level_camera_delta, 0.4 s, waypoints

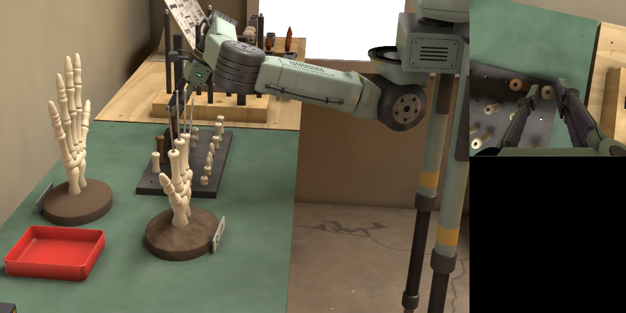R -148 610 1697, -47 88 -7, -14 0 99, 31. Base. Camera 1491, 0 40 92, 100 -1 0

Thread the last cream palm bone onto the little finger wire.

R500501500500500500479 B500500500
